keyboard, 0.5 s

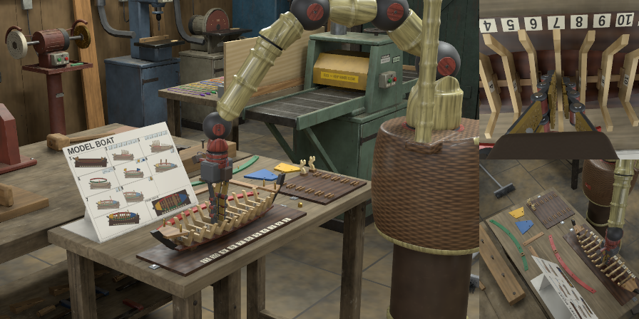R -70 771 1932, -2 100 -1, -63 -2 -78, 7. Camera 828, 0 29 96, 100 0 0

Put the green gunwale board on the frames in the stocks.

> z15
